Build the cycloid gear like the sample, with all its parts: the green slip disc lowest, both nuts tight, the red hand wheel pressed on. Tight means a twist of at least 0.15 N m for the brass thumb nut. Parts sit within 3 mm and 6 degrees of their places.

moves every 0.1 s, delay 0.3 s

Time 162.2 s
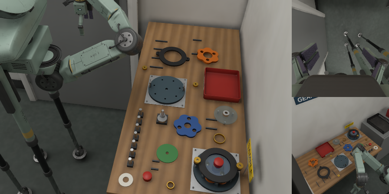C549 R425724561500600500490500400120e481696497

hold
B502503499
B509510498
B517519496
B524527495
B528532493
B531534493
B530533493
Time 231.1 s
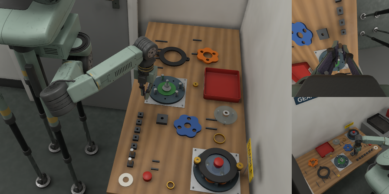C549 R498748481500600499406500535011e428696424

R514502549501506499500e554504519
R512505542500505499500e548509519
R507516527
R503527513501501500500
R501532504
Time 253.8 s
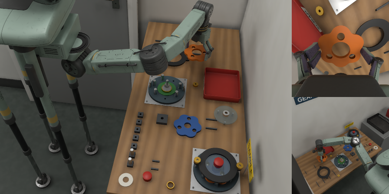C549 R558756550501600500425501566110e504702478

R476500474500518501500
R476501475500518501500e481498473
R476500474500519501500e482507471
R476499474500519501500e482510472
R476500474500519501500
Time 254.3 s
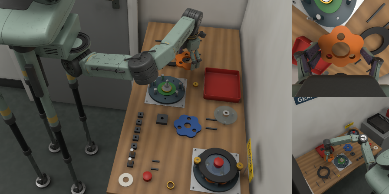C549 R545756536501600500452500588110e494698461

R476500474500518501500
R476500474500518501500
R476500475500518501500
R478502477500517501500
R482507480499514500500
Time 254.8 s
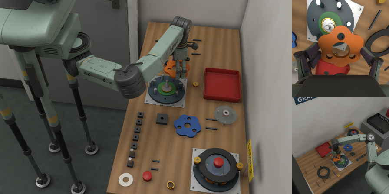C549 R531756520500600500489500599110e479699443

R489517488500509500500
R495525494
R499523498500501501500
R500515500
R499507500
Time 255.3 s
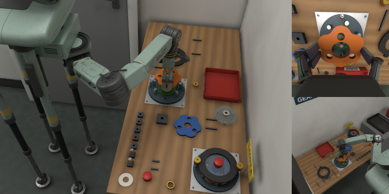C549 R522760510500600500514500599110e469698437

R500502500
hold
hold
hold
hold
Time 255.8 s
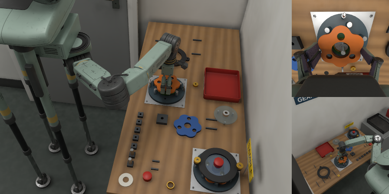C549 R522767510500600500515500599110e470701436

hold
R499502500
R499503501
R500504501
R500504500
R500506500
R500507500
R500508500
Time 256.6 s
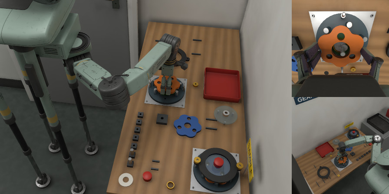C549 R522769510500600500515500599110e470702436

R500508500
R500507500
R500506500
R500506500
R500506500
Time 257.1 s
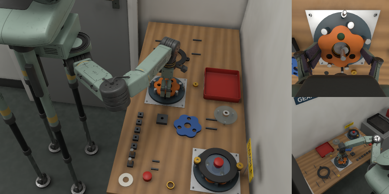C549 R522773510500600500515500599110e471703435

R500505500
R500503500
hold
hold
R500501500500500499514
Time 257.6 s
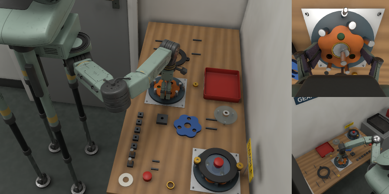C549 R522776510500600500515500599110e471705435

R500501500500500499508
hold
hold
hold
hold
R500491500
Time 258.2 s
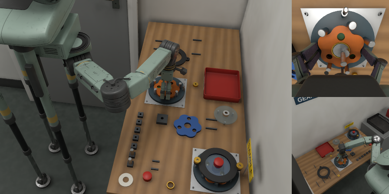C549 R522777510500600500515500599119e471705435

R500481500
R500468500e496489502
R499459498e494486502
R496456490500497501500
R491461480500492501460
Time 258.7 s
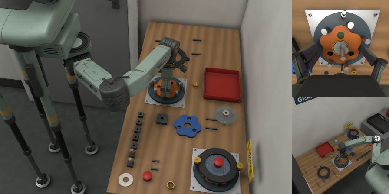C549 R522771510500600500515500599118e471703435

R485476467500487500460
R481492457500484500460
R480499453500483501460
R479500452499483501460
R478501452499483500460
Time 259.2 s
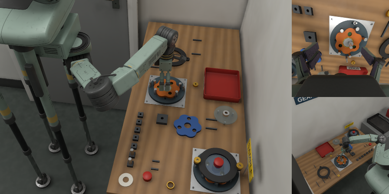C549 R516753496501600501497499600107e456700429

R478501451500482500460e453513488
R479500453499482501460e454505493
R479500452499482501460e452499497
R479500452499483500462e454497501
R479500452500483500500e457502502
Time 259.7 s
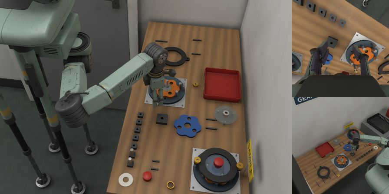C549 R506753473501600501468499595066e436708421

R480500454500483501500e461499504
R479500454499483501500e464497506
R478500452499482500500e465493509
R480501454499482500500e471500507
R481503456499484500500e477507505
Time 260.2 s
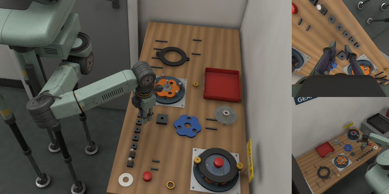C549 R495753446500600501439500579024e411708421

R484508463500486500500e481504505
R488516474500490500500e487499505
R493521485499494500500e492501503
R498519494
R500514498
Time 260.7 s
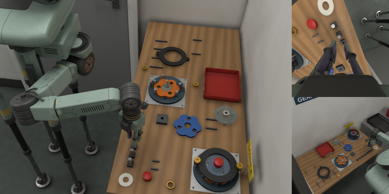C549 R485755424500600501419500558024e396709424

R500507500
hold
hold
R500500500
hold
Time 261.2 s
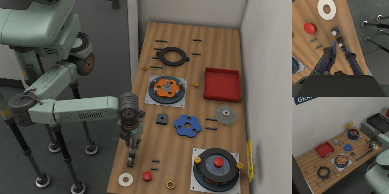C549 R483763421500600500417500555024e393711424

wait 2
R500506500
R500512500500500501500
R500513500
R500512500
R500511500
R500510500
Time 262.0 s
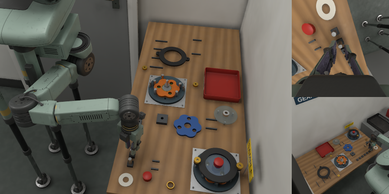C549 R484766421500600500417500555024e394712424

R500507500
hold
hold
R500500500500500500476
hold
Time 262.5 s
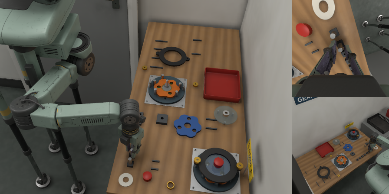C549 R484771421499600500417499555024e394715424

hold
hold
hold
hold
hold
hold
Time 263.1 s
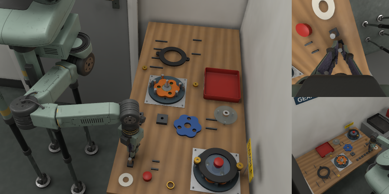C549 R484771421499600500417499555012e394715424

R500498500
R500491500
R500484500
R500483500
R500486500
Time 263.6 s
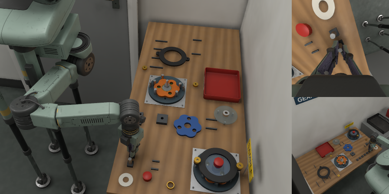C549 R484771421499600500417499555011e394714424

R500492501
hold
hold
hold
hold
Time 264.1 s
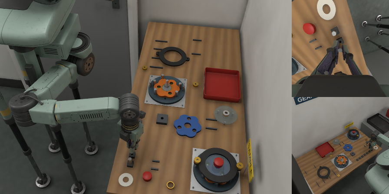C549 R484764421500600500417500555011e394711424

R500492499
R501483501
R505477512
R511478524
R518486535
R522495543
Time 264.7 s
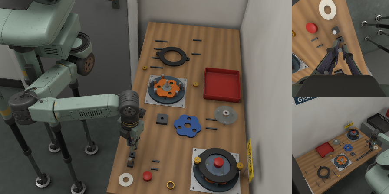C549 R484759422500600500417500555011e394709425

R523500545
R523500546
R522500544
R523500545
R523500546
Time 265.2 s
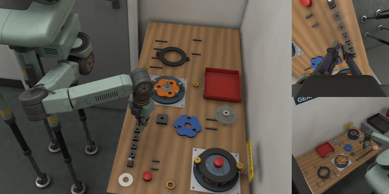C549 R494754443499600500417499555011e405702423

R523500546e543503497
R523500547e547506499
R523501546e546498505
R523500545e545494509
R522500543e548507508
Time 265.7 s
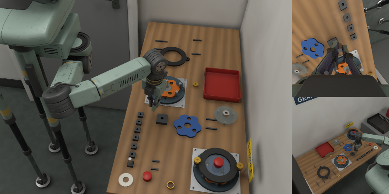C549 R506754469499600500417499555011e426698423

R519506537e542512507
R515513529
R509519519
R504523509
R502521503
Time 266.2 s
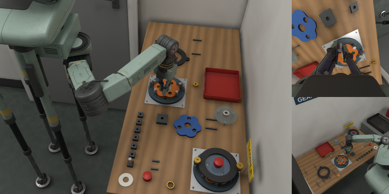C549 R518757493499600500417499555011e456700429

R500515500
R500507500
hold
hold
hold
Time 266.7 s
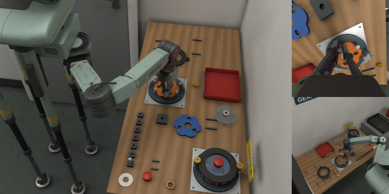C549 R519766495499600500417499555011e459703429

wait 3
R500501500
R499503499
R499504499
R500504500
hold
R501501502
R500501502500500499500
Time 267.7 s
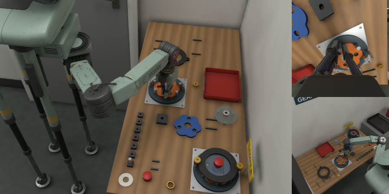C549 R519767495499600500417499555011e458704428

R500501501
R500502500
R500503500
R500505500
R500506500
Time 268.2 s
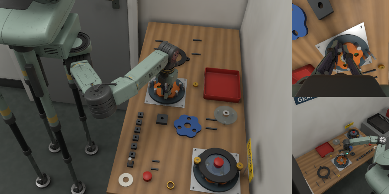C549 R519768496500600500417500555011e459704428

R500505500
R500503500
hold
hold
R500500500500500500514
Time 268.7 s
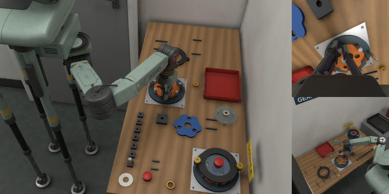C549 R520770496500600500417500555011e459706428

R500500500500500500508
hold
hold
hold
hold
R500491500
